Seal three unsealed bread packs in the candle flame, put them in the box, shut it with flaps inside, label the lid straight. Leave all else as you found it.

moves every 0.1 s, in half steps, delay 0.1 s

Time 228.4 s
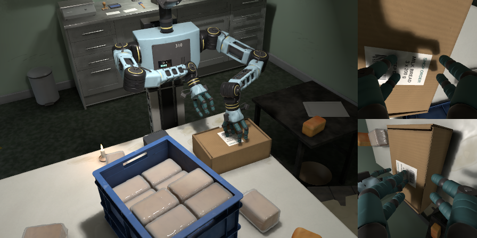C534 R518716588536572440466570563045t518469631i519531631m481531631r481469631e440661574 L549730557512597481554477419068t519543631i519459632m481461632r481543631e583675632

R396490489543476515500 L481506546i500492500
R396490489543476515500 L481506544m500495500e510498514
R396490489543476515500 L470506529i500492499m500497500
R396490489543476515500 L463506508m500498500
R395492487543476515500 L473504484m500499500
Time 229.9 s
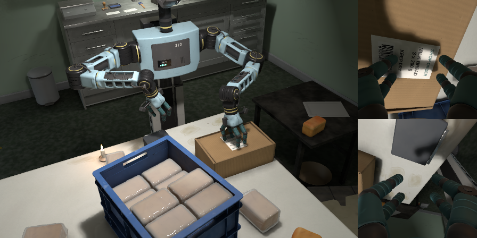C534 R464713583521595523425500566045t518469631i519531631m481531631r481469631e378659584 L546730549512598482554479418067t519543631i519460631m481454631r481543631e577675626

L521496453i500497500m500506500
L515464465m500507500
L514430484
L524406514500500500500m500501500
L541404545505500503500m500497500
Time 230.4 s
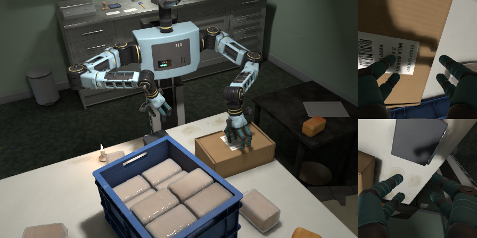C534 R464713582520595523425500566045t518469631i519531631m481531631r481469631e378659584 L550724541512598481554478419070t519543631i519457631m481461631r481543631e573672622

L564416570510498506500
L580426584513498509500e566466561
L591432594515498510500e566470567
L594434597517498510500e560472571
L593434599517496510500e556474576
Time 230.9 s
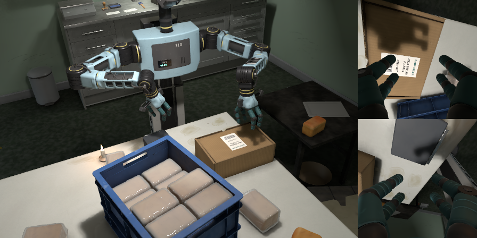C534 R464713582520595523425500566045t518469631i519531631m481531631r481469631e378659584 L561710553509599486555484418070t519543631i519457631m481458631r481543631e584666632

R499500502 L593432599517496510500
L593432601517496510500
L590436596517498510500
L565454572
L538474542
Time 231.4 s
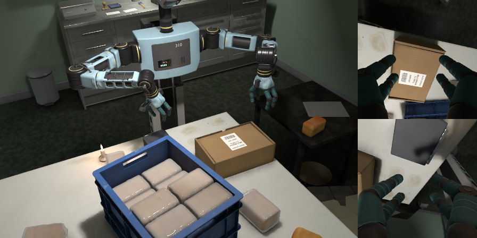C534 R464713583520595523425500566045t518469631i519531631m481531631r481469631e378659584 L580696574502600497558497418070t519543631i519457631m481457631r481543631e594661647

hold
hold
hold
hold
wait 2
R499498504
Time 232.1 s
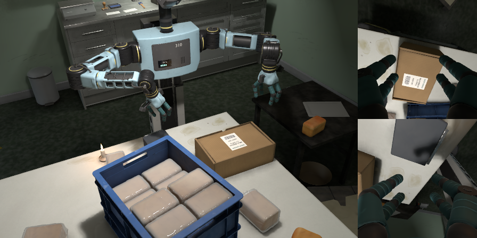C534 R464713582520595523425500566045t518469631i519531631m481531631r481469631e378659584 L584694578500600500558499418070t519543631i519457631m481457631r481543631e596660651

L501498502
hold
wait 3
B500496501
B499487502
B498476504
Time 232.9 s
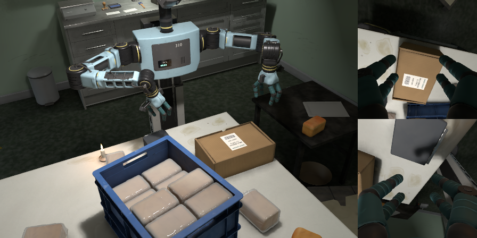C534 R464713583520595523425500566045t518469631i519531631m481531631r481469631e378659584 L584694578500600500558500418070t519543631i519457631m481457631r481543631e595660651

R490500501 B497466506
B496457508
B496449510
B496442511
B495436512
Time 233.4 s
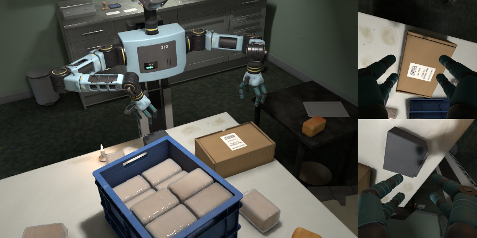C534 R446713578519595524423500564045t518469631i519531631m481531631r481469631e361659578 L565694576501600500560499420070t519543631i519457631m481457631r481543631e578660649

B494433512
B494431513
B495430513
L499500502 B495430513
B495433512
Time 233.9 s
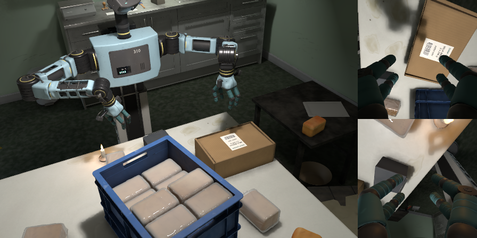C534 R415713568518595525420500560045t518469631i519531631m481531631r481469631e332659565 L535694572501600500563499423070t519543631i519457631m481457631r481543631e545660646

B495438511
B496444510
B496452509
B497460508
B497469506
